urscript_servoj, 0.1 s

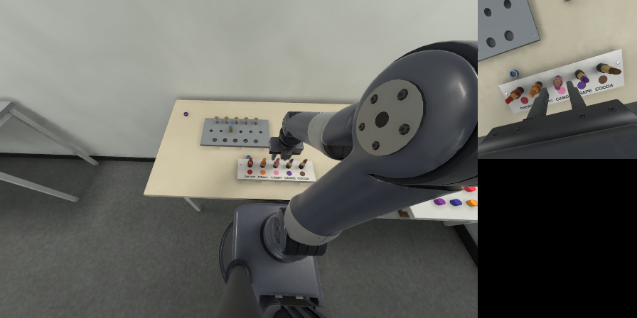R joints 0 11 122 0 41 1, 347 2 100, 10 0 -99, 0 -100 0, 38. Torso joints 505. Base. Camera 7 156 664, 50 2 -87, 4 -100 0
servoj([-0.0073, 0.1886, 2.1318, -0.0020, 0.7185, 0.0113])
rq_move(167)
set_torso([0.505])
set_base([0.000, 0.000, 0.0000])

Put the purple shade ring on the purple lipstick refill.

servoj([-0.0074, 0.1589, 2.1132, -0.0020, 0.7700, 0.0111])
set_base([0.000, 0.000, 0.0002])
